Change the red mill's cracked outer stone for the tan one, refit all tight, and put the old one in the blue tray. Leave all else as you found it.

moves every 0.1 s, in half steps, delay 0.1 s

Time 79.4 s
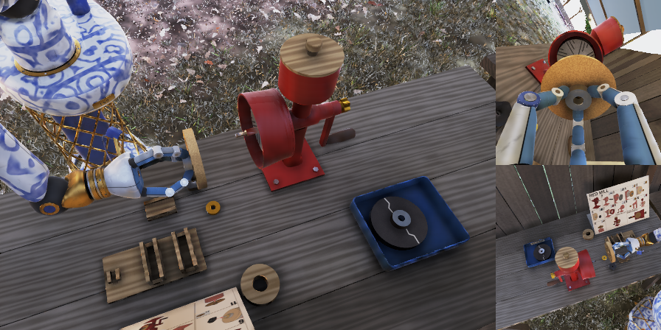C557 R469640347594502533529450418032t500476646i521512646m479511646e383565346

R541496533500500496500
R526496518
R513496506
hold
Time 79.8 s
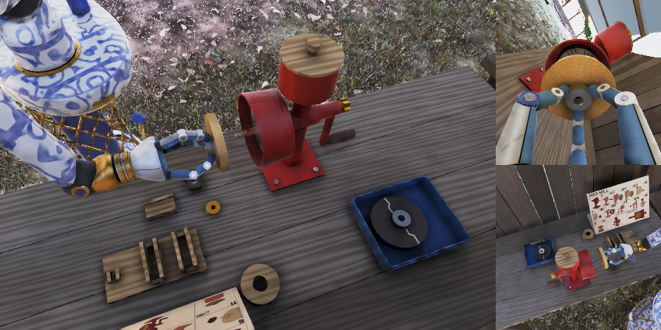C557 R477640353594501533529450418032t500476646i521512646m479511646e387565347

hold
hold
hold
R501496504501500497500e509500501
R507496506e509502501
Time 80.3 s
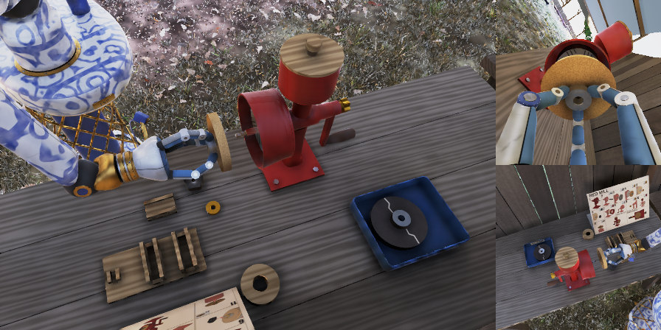C557 R478640353594500533528450418032t500476646i521512646m479511646e388565347

R513498512e509504501
R516498513501500497500
R518496512
R519496510
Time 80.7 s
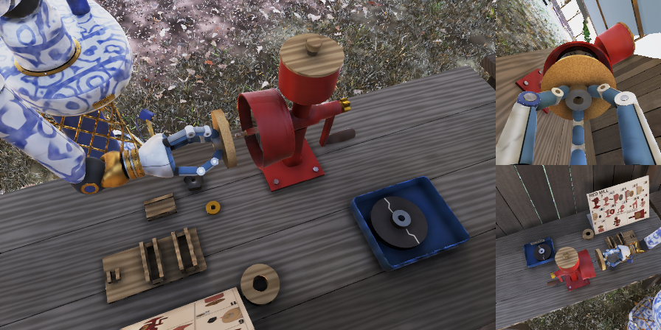C557 R481640356594499533528450418032t500476646i521512646m479511646e390566347

R518498508
R518498508
R513496506
R508496503
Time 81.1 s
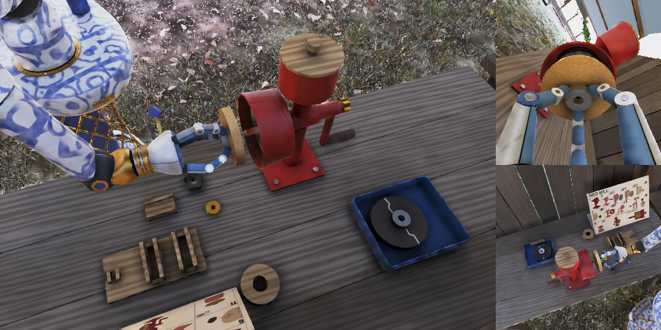C557 R485640357594499533528450418032t500476646i521512646m479511646e392567347

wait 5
R498496501
hold
hold
hold
R507496502
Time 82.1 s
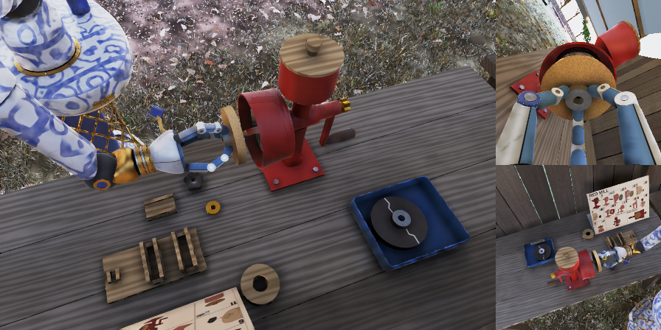C557 R485640358594499533528450418032t500476646i521512646m479511646e392567347

R515496505
R526496511
R534498515
R535498512
